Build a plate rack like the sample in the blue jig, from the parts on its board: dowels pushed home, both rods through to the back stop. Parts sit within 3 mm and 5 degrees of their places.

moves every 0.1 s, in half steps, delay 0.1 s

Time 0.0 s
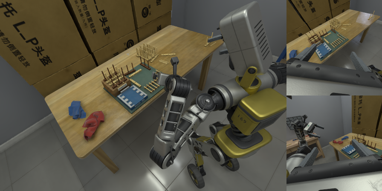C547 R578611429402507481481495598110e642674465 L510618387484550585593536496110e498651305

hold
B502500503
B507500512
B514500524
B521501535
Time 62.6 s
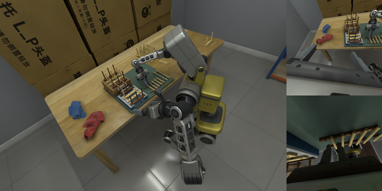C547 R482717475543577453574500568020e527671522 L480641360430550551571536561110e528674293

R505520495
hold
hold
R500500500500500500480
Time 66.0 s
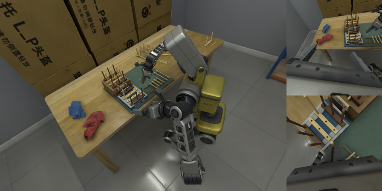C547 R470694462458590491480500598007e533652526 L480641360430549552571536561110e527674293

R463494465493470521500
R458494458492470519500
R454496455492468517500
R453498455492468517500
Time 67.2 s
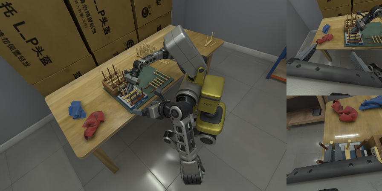C547 R442693435453566441421499562007e521668516 L480641360430550551571536561110e527674293

R493504494
hold
hold
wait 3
R500506500
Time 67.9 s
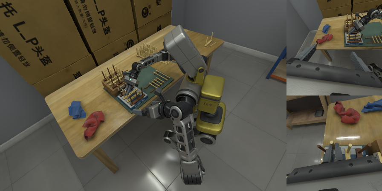C547 R440694434454564439420499560007e519671514 L480641360430550551571536561110e527674293

R500512500500500498500
R500514500
R500510498
R500510498
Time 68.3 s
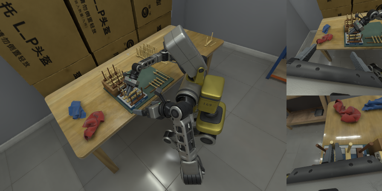C547 R440697434454565439420500560007e519672514 L480641360430550551570536561110e527674293

R500510500
hold
hold
R500502500
R500496500
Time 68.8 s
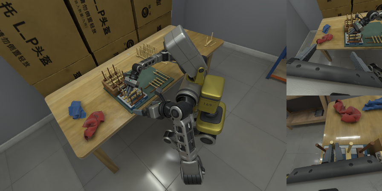C547 R440697434454564439420500560007e520673514 L480641360430549552571536561110e527674293

hold
R500500500
R500506502
R500510502
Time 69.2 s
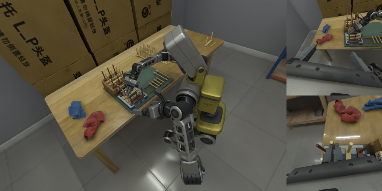C547 R440697434454565439420500560007e519672514 L480641360430549551570536561110e527674293

hold
R500508500502500500500
hold
hold
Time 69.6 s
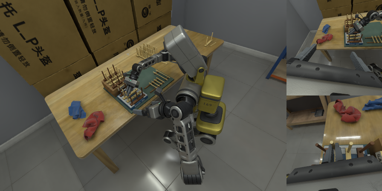C547 R440697434454564439420500560007e520673514 L480641360430549552571536561110e527674293

R498506500
R497504497
R494504499
R496504501
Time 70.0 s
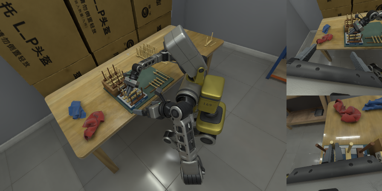C547 R440697434454565439420499560007e519673514 L480641360430549551570536561110e527674293

R499504504
R501504506
R503504505
R505504503
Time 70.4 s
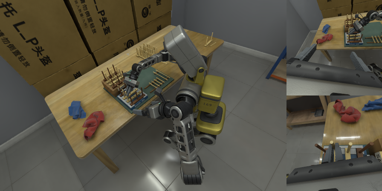C547 R440697434454564439420499560007e519673514 L480641360430549551570536561110e527674293

R506504499
R505504497
R501504496
R499504496
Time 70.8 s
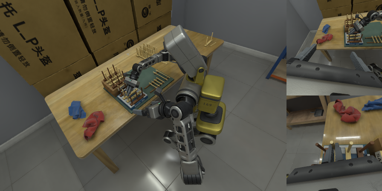C547 R440697434453564439420499560007e520673514 L480641360430550551571536561110e527674293

R498504498
R498506500
hold
R500504500
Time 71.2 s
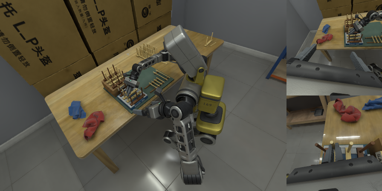C547 R440698434454565439420499560007e519673514 L480641360430550551571536561110e527674293

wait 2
R500510500
R498518500
R498524500502500498500
R498526498
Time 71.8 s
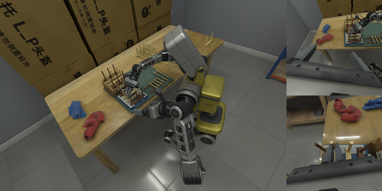C547 R440699434454565439420499560007e520674514 L480641360430549551570536561110e527674293

R498520498502500498500
hold
hold
R498510500500500498500
R500502500498500500513
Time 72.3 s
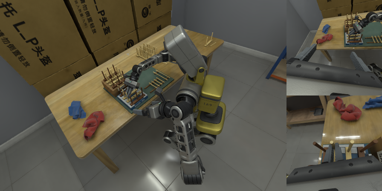C547 R440700434454565439420499560007e519674513 L480641360430549551570536561110e527674293

hold
hold
R500498500
hold
hold
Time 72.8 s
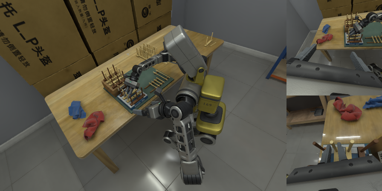C547 R440700434454565439420500560020e520674514 L480641360430550551571536561110e527674293

R518486529505502497500
R537478557510504492500
R546492563518506485500
R547514555525508481500
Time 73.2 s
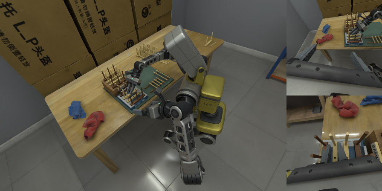C547 R445698442455569443421500561020e523672518 L480641361430549552571536561110e527674293

R550524552527510477500
R550524552528512475500
R549524549528512475500e510460508
R546522545526512475500e505466503
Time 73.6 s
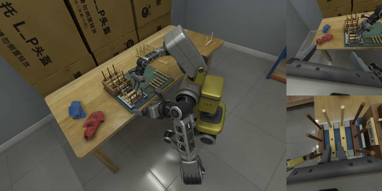C547 R456702453465586462426500568020e527665522 L480641360430550551571536561110e527674293

R540520541524518476500
R533518536521522478500
R528514531517524479500
R525510524515526479500
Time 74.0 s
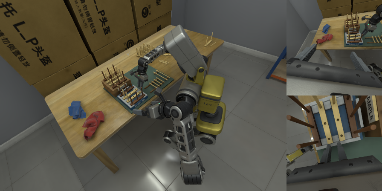C547 R464706461477595481437500577020e528659523 L480641360430550551570536561110e527674293

R524508524515528479500
R520508521512530480500
R519508518511530480500
R519506518509530479500
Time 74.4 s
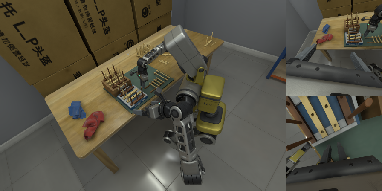C547 R469708466489599494455500589020e526656521 L480641360430550551570536561110e527674293

R517506516509530479500
R517508516508530481500
R517506516506530481500
R517504514504532480500
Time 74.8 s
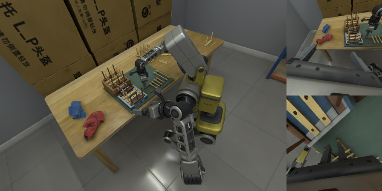C547 R473710470504600501476500597020e524654518 L480641360430550551571536561110e527674293

R515504514502532480500
R514506513500530480500
R514506513500530480500
R514504511500532480500
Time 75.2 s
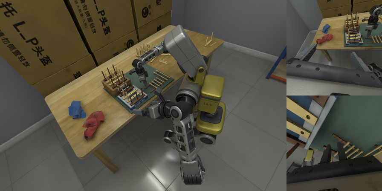C547 R477711473519598500500500600020e523655517 L480641360430550551571536561110e527674293

R514504511498532481500
R514504511498532481500
R514504513496532481500
R514504511494532482500
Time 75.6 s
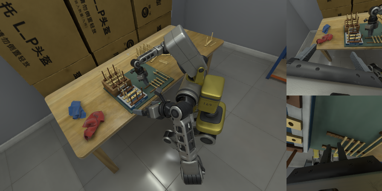C547 R480711475532594492524500597020e523657518 L480641360430550551571536561110e527674293

R514504513494530482500
R514504511494530482500
R514504511492532482500
R514504511489532483500
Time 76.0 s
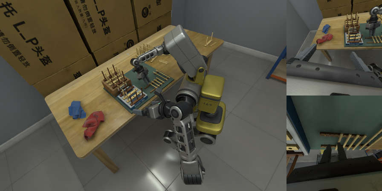C547 R483712478541588478546500589020e525660520 L480641360430550552571536561110e527674293

R512502511489532483500
R512504511489530483500
R512504511489530485500
R512502511488528487500
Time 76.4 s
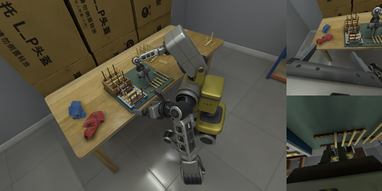C547 R485713480545581461566500575020e529664524 L480641360430550552571536561110e527674293

R507500506492518492500
R502500502
hold
hold
hold
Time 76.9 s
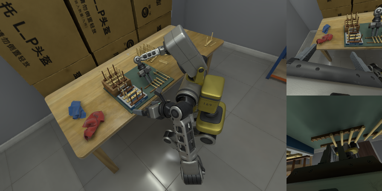C547 R487713481544576452574500567020e532666527 L480641360430550551570536561110e527674293

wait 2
R503514495
R506528491e500504500
R508534490
R508530492
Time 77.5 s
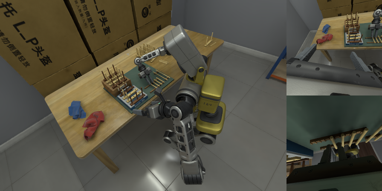C547 R488717480544576453574500567020e532667527 L480641360430550551571536561110e527674293

R505520495
hold
hold
R500500500500498500480
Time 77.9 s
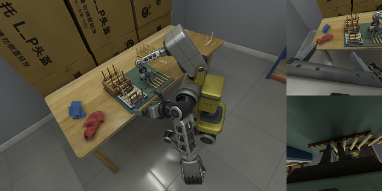C547 R488721479544576452574500567020e532668527 L480641360430549552570536561110e528674293

hold
hold
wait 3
R493472503505498505500
R489448504508492508500
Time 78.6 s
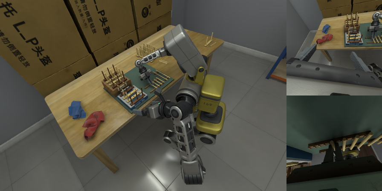C547 R488721479544576453573500568007e532668527 L480641360430550551571536561110e528674293

R486450499515486516500
R483468494518482520500
R483476494520480523500
R483480494520480523500
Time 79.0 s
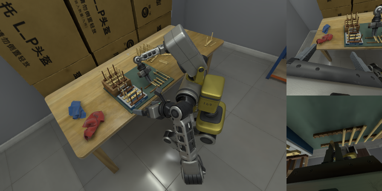C547 R485711479539585465567500575007e531661525 L480641360430550551571536561110e528674293

R483482492517480524500
R483482492517480526500
R483482492517480526500
R483482492515480526500
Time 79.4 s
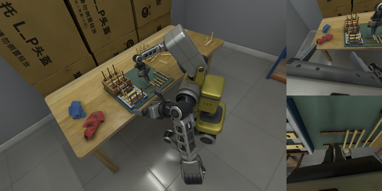C547 R482707478527595483554500584007e529654524 L480641360430550551571536561110e528674293

R483482492514480528500
R483480492512480527500
R481480492512480527500
R482482490510480529500
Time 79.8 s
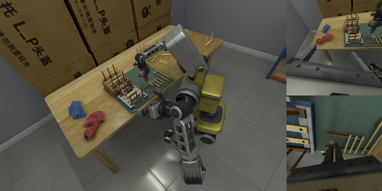C547 R478703476508600497541500591007e530649523 L480641360430550551571536561110e528674293

R482482490508480528500
R480482489508480528500
R478482487508480528500
R476482487506478530500
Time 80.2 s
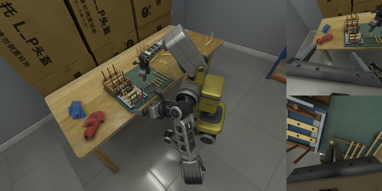C547 R474699474487599504527500596007e532646523 L480641360430550551571536561110e528674293

R476484487504476529500
R475486484502476527500
R471486481502476527500e507498504
R469488481500476527500e507500504
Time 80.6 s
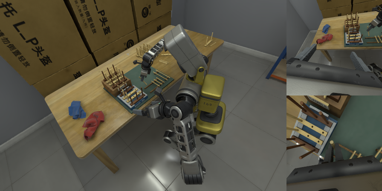C547 R469695471465594503509500600007e534646524 L480641360430550552571536561110e528674293

R466488478498474526500
R464490476499474524500
R461494471497472524500
R458496468495470521500
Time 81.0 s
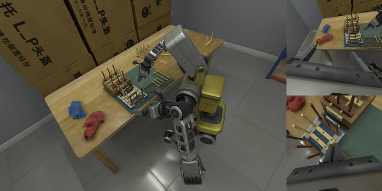C547 R461693466448585495490500600007e534647525 L480641360430550551570536561110e527674293

R453496469495470521500
R454496467495470521500
R456496468493470521500
R458498468492472519500
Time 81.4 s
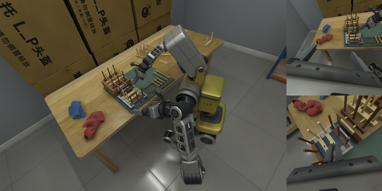C547 R451692459438575479468499595007e532652525 L480641360430550551571536561110e527674293

R461510471492476517500
R467518474493480513500
R481514486
R495506497498496502500
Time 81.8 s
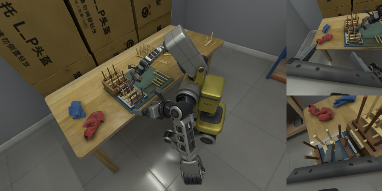C547 R443694453434566463451499587007e530659524 L480641360430550551570536561110e527674293

hold
hold
hold
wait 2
R500506500
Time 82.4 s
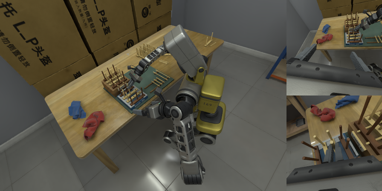C547 R442694452435565462449500586007e529660524 L480641360430550551571536561110e527674293

R500512498
R500512498
R500510500
R500510500
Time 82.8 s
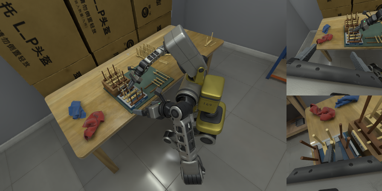C547 R442696452435565462449500586007e529661524 L480641360430550551570536561110e527674293

R500510500e500498500
hold
hold
hold
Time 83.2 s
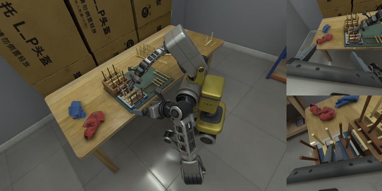C547 R442697452434565462449500586007e529661524 L480641360430549552570536561110e528674293

R500508500
R500510500
R500512500
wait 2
R498500500
R500488500
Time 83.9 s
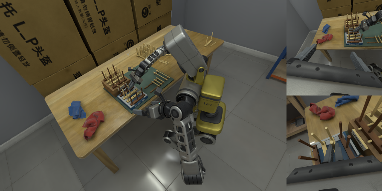C547 R442698452434565462449500586007e529661524 L480641360430550551571536561110e528674293

hold
R500498500
R500504500
R500508500
